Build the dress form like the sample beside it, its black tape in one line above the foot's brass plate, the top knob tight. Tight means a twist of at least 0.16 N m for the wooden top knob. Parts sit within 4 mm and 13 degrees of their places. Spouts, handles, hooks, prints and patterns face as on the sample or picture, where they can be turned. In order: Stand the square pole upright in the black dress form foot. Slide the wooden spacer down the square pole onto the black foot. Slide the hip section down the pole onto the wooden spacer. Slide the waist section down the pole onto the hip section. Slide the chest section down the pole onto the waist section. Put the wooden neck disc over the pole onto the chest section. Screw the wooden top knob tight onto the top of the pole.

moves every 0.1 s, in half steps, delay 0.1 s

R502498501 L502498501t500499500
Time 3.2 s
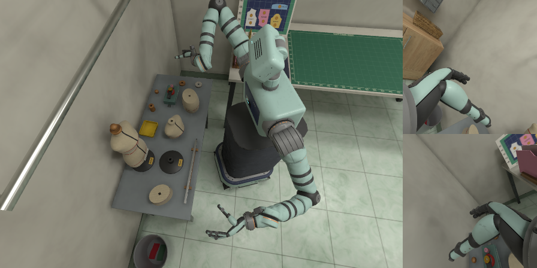C563 R465688474406522527533535588081t513490603i518589604m503590605e516640502 L507697261411502545545489589081t513510603i518411604m503411605e616729288

R506504509499502494500e502514511 L499506509498504499500t500494501i500506501m500506500
R514514522500502486500e510530527 L495518521498512496500t500489501i500511501m500512500
R518522533500504476500e518532533 L490530537496522492500t500485501i500512501m500512500
R522526538500508468500e521526530 L487540550493530490500t500488500i500511500m500512500
R520526537500510466500 L484544550491532489500t500489500i500511500m500512500
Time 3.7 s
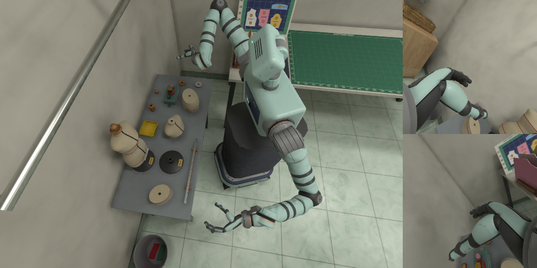C563 R467693480411535530540530587081t513490603i518589604m503590605e518645507 L505703268417507556555489583062t513497605i518423606m503422605e617728288

R517524532498510464500 L486542544491532489500t500488500i500510500m500512500
R516520526497510466500 L486534537490532490500t500488500i500511500m500512500
R515520523497512466500 L488530533490532490500t500497500i500502500m500501500
R520528527497516466500 L490528532490534490500t501487497i500509498m500504499
R526538533496516468500 L489524529489534492500t500497500i500504500m500503500e466498478
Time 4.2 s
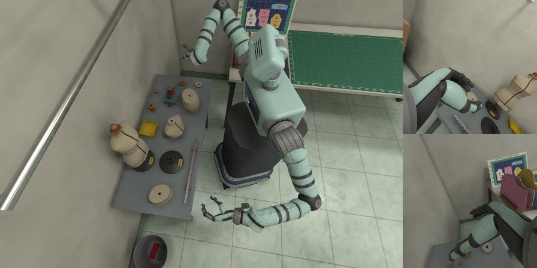C563 R473701488431563537557514581081t513490603i518589604m503590605e522648511 L501714280439521577577489563035t513484605i518436606m503436605e614725283

R533552540495518469500 L491520526489532492500t500493499i500507499m500505499e465498480
R542566547495518472500 L491518523489532495500t501484495i500513497m500508498e465494477
R545568547495516479500 L491518523489532495500t500503500i500499500m500501500e463488473
R543566543496512485500 L491516523487532493500e461488475
R537554534497508490500 L493514520486532495500
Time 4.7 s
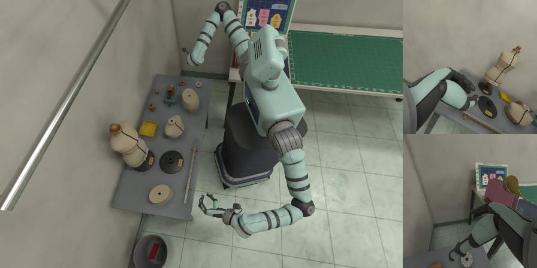C563 R483719500456579543571501570081t513490603i518589604m503590605e525653514 L499721287468532589592490537017t513474603i518445604m504443604e605724277

R527536521 L492512519487534498500
R516518512 L492512519487534498500
L493512517487532498500
L494510515488532499500
L494510515487532501500
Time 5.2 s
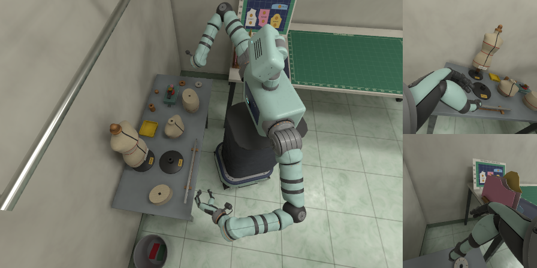C563 R488726504459580544573500569081t513490603i518589604m503590605e527655516 L497726292498544590599490507027t513481604i518441605m503441605e593720271

R502498501 L494510515486532502500
L494508515486532502500
L494506515489532502500
L495506514488532503500
L495506514488532503500
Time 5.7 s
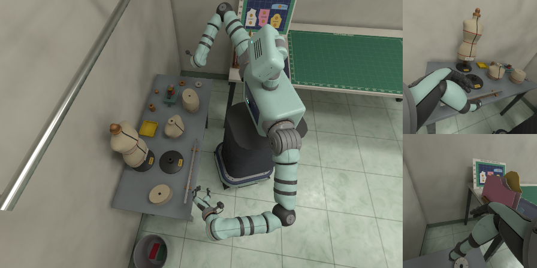C563 R488726504459580543573500569081t513490603i518589604m503590605e527655516 L496730296524554580597491477027t513481604i518441605m503441605e580717267

L496506512490528503500
L499502509492522504500
L500500507495516504500
L501500506496508502500
L502498501
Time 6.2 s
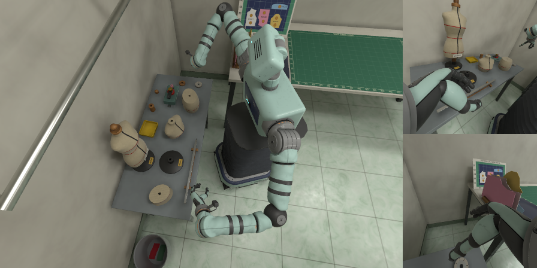C563 R488726504459580543573500569081t513490603i518589604m503590605e527655516 L495732298539561569590492457027t513481604i518441605m503441605e571715267

L503496500500500500500
hold
L502498501
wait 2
R504494501 L503494502
hold
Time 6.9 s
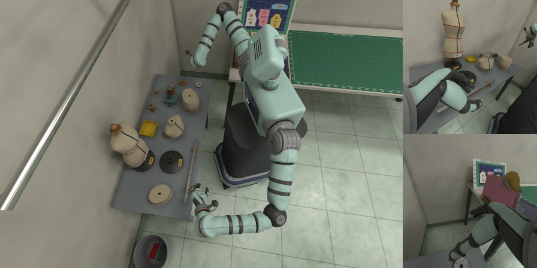C563 R488726504459580544573500569081t513490603i518589604m503590605e527655516 L495732298539561569590491457027t513481604i518441605m503441605e570714267

hold
hold
hold
L501504506498506503500
L497514518496518512500
L493526534495536521500e461512514
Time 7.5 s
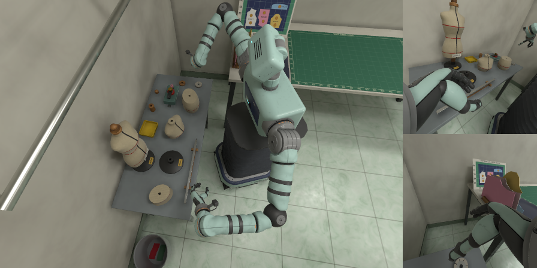C563 R488726504459580543573500569081t513490603i518589604m503590605e528655516 L496732299540562568589492455027t513481604i518441605m503441605e570715267

L488540551491554530500e444508517
L485548566490570542500e429508523
L484554574491586550500e416506531
L483556579492600556500e406498539
L482552580497612559500e399488546
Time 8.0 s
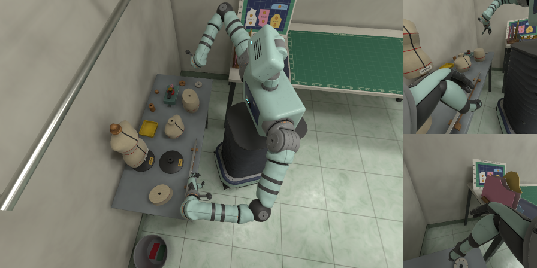C563 R488726504459580544573500569081t513490603i518589604m503590605e528656516 L492745313546581537549511414027t513481604i518441605m503441605e554717273

L480546576501622560500e396478553
L478540565507628556500e399468558
L476530554508628547500e406460563
L477520540508624537500e417456561
R503496500 L475512524509614526500e429452558
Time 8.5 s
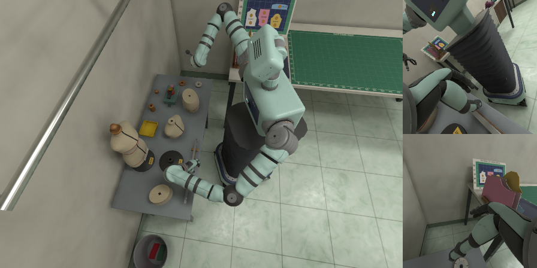C563 R488726504459580543573500569081t513490603i518589604m503590605e528655516 L485759331515599501433510426027t513481604i518441605m504441605e526711288

L475504514506600516500e442454554
L478496507503582510500e456460545
L483492500502562504500e470470535
L490492497502540501500e481480523
L497496498499518502500
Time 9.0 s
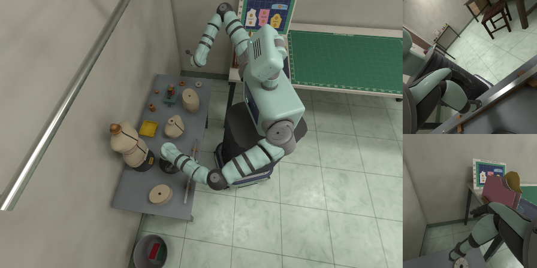C563 R488726505459580543573500569081t513490603i518589604m503590605e528656517 L477760335500600500400500506027t513481604i518441605m504441605e512699300

L501498498
L503496500500500500500
hold
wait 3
L502498497
hold
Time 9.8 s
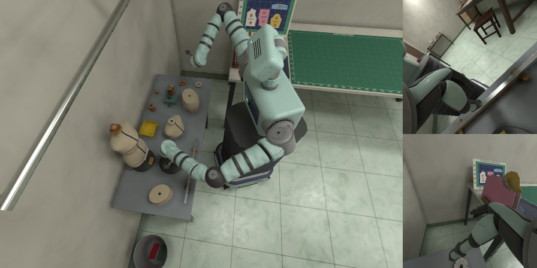C563 R488726505459580543573500569081t513490603i518589604m503590605e528656517 L476760335500600500401500514027t513481604i518441605m504441605e511698302

L504496498
hold
hold
hold
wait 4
L503516500
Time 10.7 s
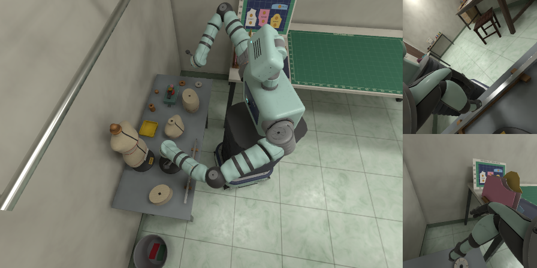C563 R488726505459580543573500569081t513490603i518589604m503590605e528656517 L477760335500600500401500514027t513481604i518441605m504441605e511698301

L503536502
L505540503
L505538503
L503536502
L503530500
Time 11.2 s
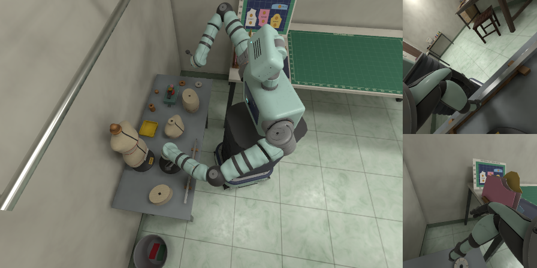C563 R488726505459580543573500569081t513490603i518589604m503590605e528656517 L477770336501600500401501514027t513481604i518441605m504441605e512704305

L503526500
L503522500
L503510500
hold
hold
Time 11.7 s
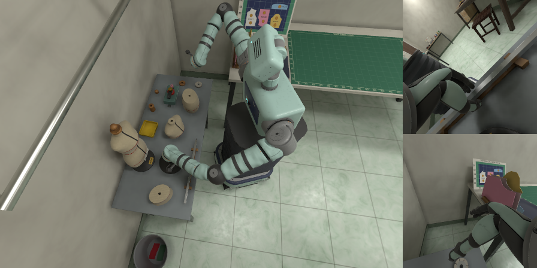C563 R488726505459580543573500569081t513490603i518589604m503590605e528656517 L477776336500600500401500514027t513481604i518441605m504441605e513709308

Lt500495500i500506500m500506500
Lt500489501i500507501m500508501
Lt500489501i500507500m500509500
Lt501491500i500506500
Lm500504500
Lt501493499i500503500m500505499
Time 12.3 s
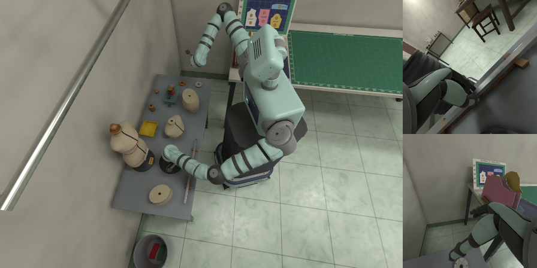C563 R488726505459580543573500569081t513490603i518589604m503590605e528655517 L477776336500600500401500514010t513471605i518448606m503449606e513709308

Lt501490498i500505499m500507498
Lt501486496i500506498m500508497
Lt501483494i500507497m500508496
Lt501481493i499508497m501508495
Lt500480493i499508497
hold
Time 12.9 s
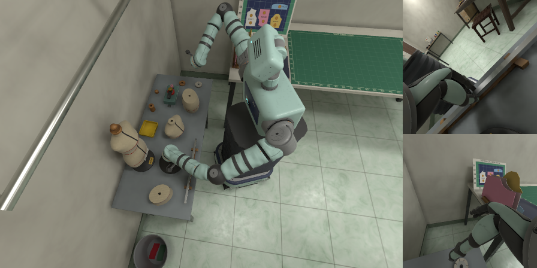C563 R488726505459580543573500569081t513490603i518589604m503590605e528655517 L477776336500600500401500514007t513470605i518450606m503450606e513709308

hold
L501482498
L501466498
L503462500
L503466500
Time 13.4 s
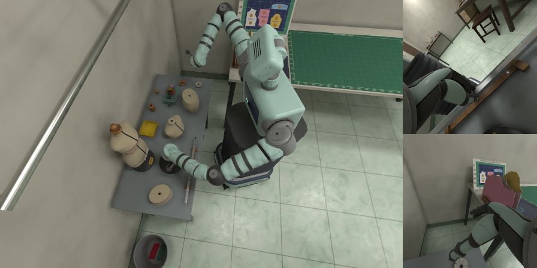C563 R488726504459580543573500569081t513490603i518589604m503590605e528656517 L477772336500600500401500514007t513469605i518449606m504450605e513707306

L501478498
hold
hold
L503496500
L503494500502498501500
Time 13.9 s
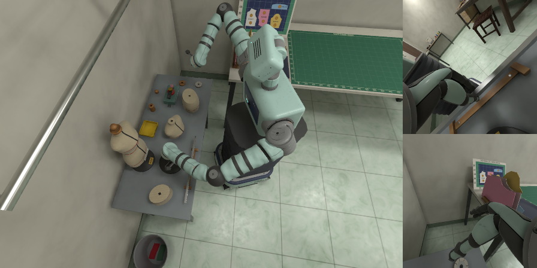C563 R488726505459580543573500569081t513490603i518589604m503590605e528656517 L477769336500600500401500514007t513469605i518449606m504450605e512704305

L504488498503494500500
L504482498506490499500
L503476500510486500500
L502472497510482500500
L504468498512478501500
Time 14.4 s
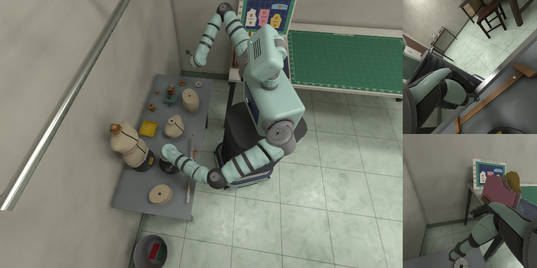C563 R488726505459580543573500569081t513490603i518589604m503590605e528656517 L477765336500600505400500505007t513469605i518449606m504449605e513703302

L504464498514476500500
L504462498517474500500
L504462501520470502500
L504464501519470504500
L506468499519470504500
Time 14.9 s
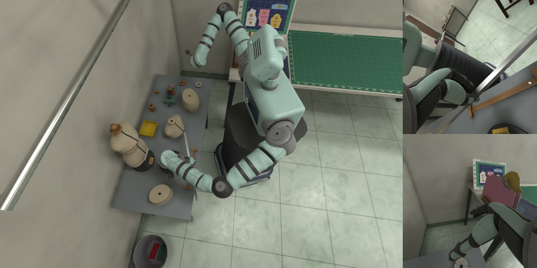C563 R488726505459580543573500569081t513490603i518589604m503590605e528656517 L477756336495598520402499479007t513469605i518449606m504450605e517700292

L507468500520470507500
L507470500521470508500
L507472500520472510500
L507474500520472510500
L507474500521472512500
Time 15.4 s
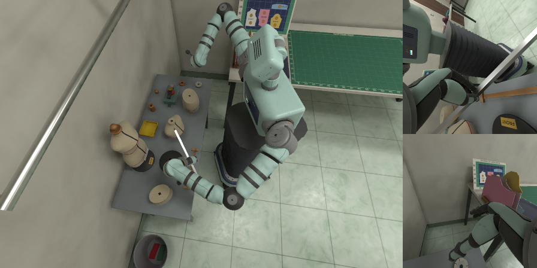C563 R488726504459580543573500569081t513490603i518589604m503590605e528656517 L478748337480592534412499452007t513469605i518449606m504450605e528702281

L509476501520474514500
L509476501520474514500
L508476503520474514500
L508476503520474517500
L509478501519474518500
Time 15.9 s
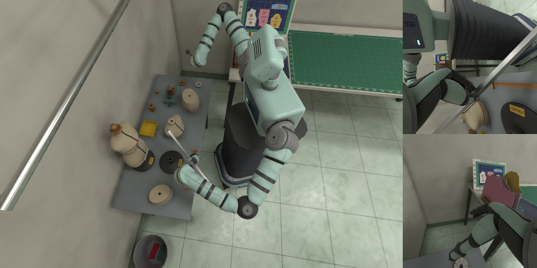C563 R488726504459580543573500569081t513490603i518589604m503590605e528656517 L479742338458580543428499431007t513469605i518449606m504450605e541708273

L508478503518476520500
L508476503517476522500
L508476503517476522500
L508476506515476523500
L508476506513478524500
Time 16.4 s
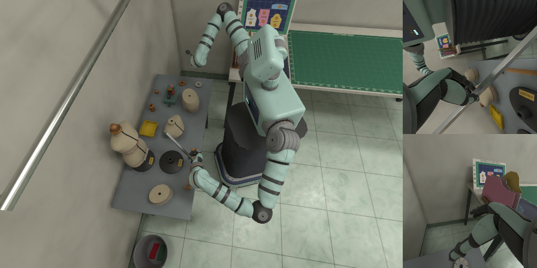C563 R488726504459580543573500569081t513490603i518589604m503590605e528655517 L479735339433562541447499415007t513469605i518449606m504450605e557715270

L507476505513478524500
L507476505513478527500
L505476503512478528500
L503474502512478528500
L504472501509480529500
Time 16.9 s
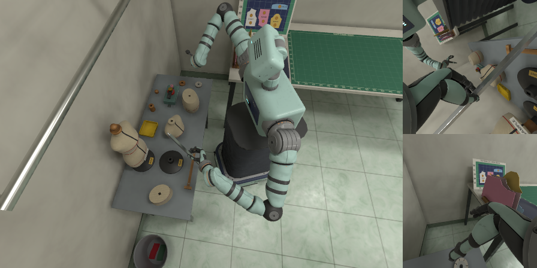C563 R488726504459580543573500569081t513490603i518589604m503590605e528655516 L480728340413539530467498406007t513469605i518449606m504450605e571723272

L500472497507482527500
L494470491506482529500
L486466478506482529500
L476464465504484525500e507526525
L467468457503488520500
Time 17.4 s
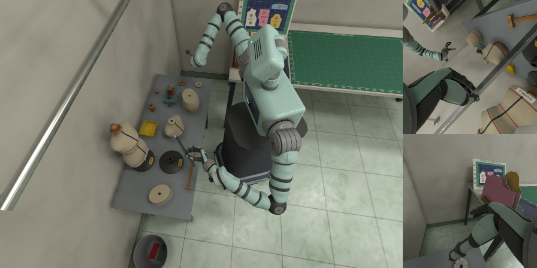C563 R488726504459580543573500569081t513490603i518589604m503590605e528655516 L477720336402512515485498401007t513469605i518449606m504450605e579732279

L464472454502492514500
L463478459501494508500
L463486469501496506500
L465492480
L470496491
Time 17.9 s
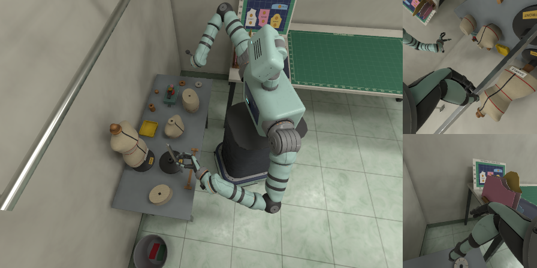C563 R488726504459580543573500569081t513490603i518589604m503590605e528656516 L466714325400502509491498400007t513469605i518449606m504450605e574734281

L480498500
L491498506
L497498505
L499498504
hold
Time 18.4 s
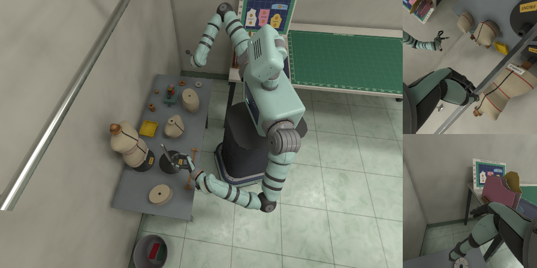C563 R488726504459580543573500569081t513490603i518589604m503590605e528656517 L461715325400502509491498400007t513469605i518449606m504450605e569734282

hold
hold
L488498523499502502500
L475498549498506503500
L467496563498508503500
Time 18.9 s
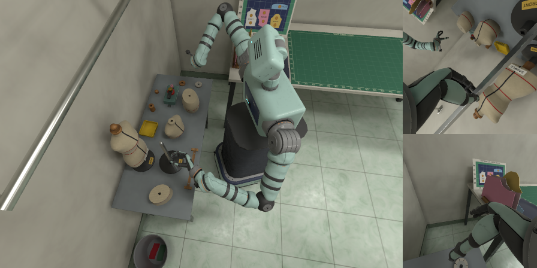C563 R488726504459580544573500569081t513490603i518589604m503590605e528656517 L459715329401502510490498401007t513469605i518449606m504450605e567734283

L464498568498510503500
L470496560498508503500
L480496545499504502500
L487500532
L491504523502502501500
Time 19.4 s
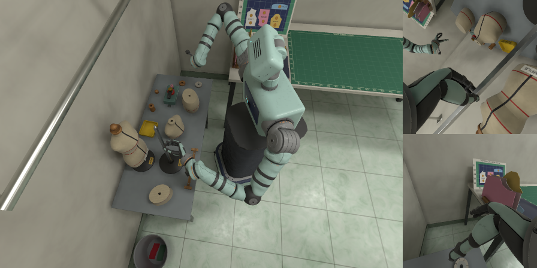C563 R488726504459580543573500569081t513490603i518589604m503590605e528656517 L450715345401500516484496401007t513469605i518449606m504450605e554736290

L496514512
L500520503
L504524498
L504526498
L503524500
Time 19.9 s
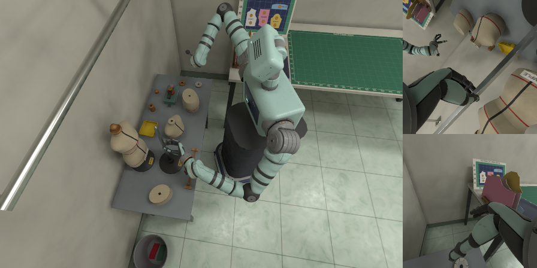C563 R488726504459580543573500569081t513490603i518589604m503590605e528656517 L449721347401499517483496402007t513469605i518449606m504450605e553738294

L503524500
L501522498
L503518500
L504510498
hold
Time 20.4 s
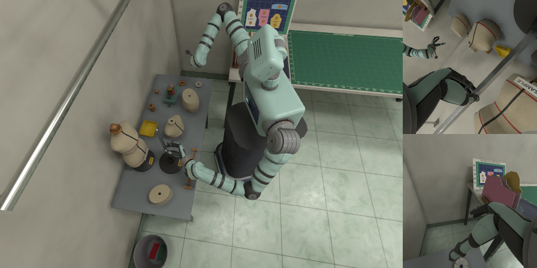C563 R488726504459580543573500569081t513490603i518589604m503590605e528656517 L449728347401499517483496402007t513469605i518449606m504450605e556741296

hold
hold
R482478504500496500500t500502501i500498501m500497500 Lt498498499i500502500m500501500
R459458510500488500500t500508501i500492501m500492500 Lt499499500i500501500
R442444515502480501500t500511501i500489501m500488500 Lt501500500i500500499m500500499
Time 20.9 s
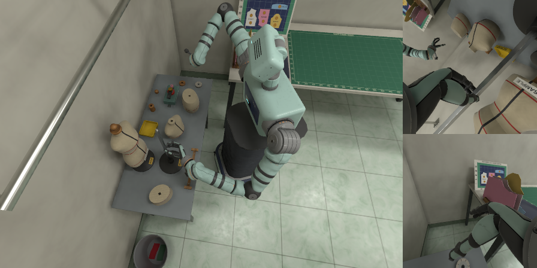C563 R485723505458581542571500570081t513491604i518588605m503588605e528656517 L449728347401499517483496402008t512470605i518449606m504449606e556741297

R433434518500472503500t500512500i500488500m500488500 Lt501500500i500499500m500499500
R440438516500466503500t500504500i500499500m500499500 Lt501501500i500498500m500498500
R451448514502462501500t500510500i500495500m500498500 L506496499t500502499i500497500m500497500
R462458512502464501500t500502500i500501500m500499500 L526498494t500506499i500495500m500495500
R473468510502468504500t500508500i500495500m500496500e526544516 L549498490t500511499i500490500m500490500
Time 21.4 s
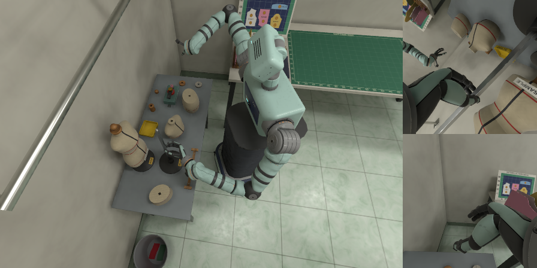C563 R468709509448581528547500588058t513506605i518575606m503577605e535660521 L450728347401499517483496402013t513472605i518446606m504446605e556741296

R485478504502476504500t500499500i500499500m500498500 L564496489t500515500i500487500m500486500
R492486501502484501500t500502500 L572498485498500499500t500511500i500492500m500490500
Rt500497500m500499500 L577502471497504488500m500497500
L580508457495510477500i500500499e560466440
Rm500499500 L580512444492512470500
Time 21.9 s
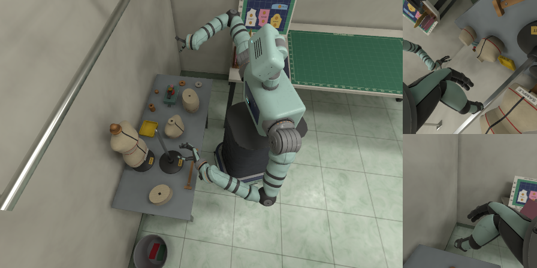C563 R464705511443580520533500595055t513507605i518574606m503575605e540668523 L469729342402507519481495402040t513487605i518434606m504434606e572740289

L576514439492514467500
L570516440490514469500
L563516442489514467500
L557514445487516466500
L552514448487516466500
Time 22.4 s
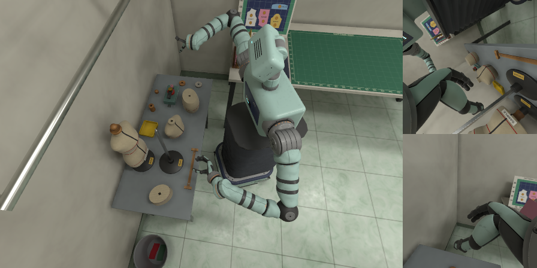C563 R464705510443580520533500595056t513506605i518574606m503574605e540668523 L489735326412538528467494406040t513487605i518434605m504434606e587723272

L549514452486516468500
L546514452485516470500
L543512454485516470500
L543512457483516468500
L540512457482516470500
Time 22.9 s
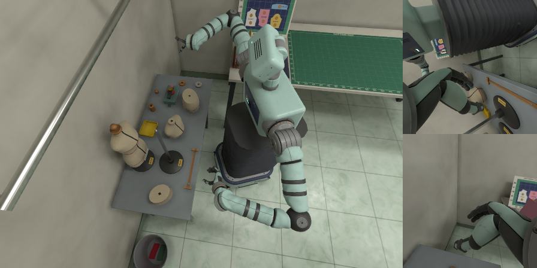C563 R464705510443580520533500594056t513506605i518574606m503574605e540668523 L503741313432566533451494413040t513487605i518434605m504434606e589705262

L538514461481516472500
L537512462480516473500
L538512463480518473500
L537512465480518473500
L536512467479518475500
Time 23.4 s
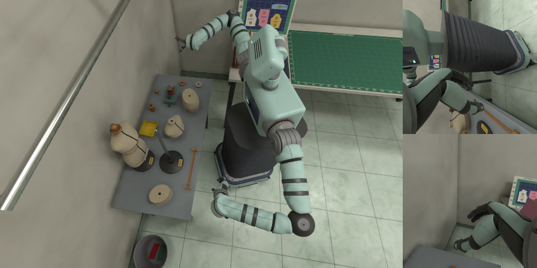C563 R464705510443580520533500594056t513506605i518574606m503574605e540668523 L514746303458586528436493423040t513487605i518434605m504434606e585692258

L535514468477518477500
L535514468477520477500
L535514471476520478500
L534514473475520480500
L534514473475520480500
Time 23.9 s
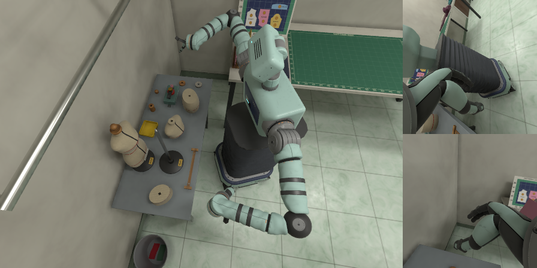C563 R464705510443580520533499594056t513506605i518574606m503574605e540668523 L524751293482597513422494438040t513487605i518434605m504434606e580687257

L533514474474520481500
L532514476473522483500
L531514478474522484500
L528514481473522486500
L527512483473522486500
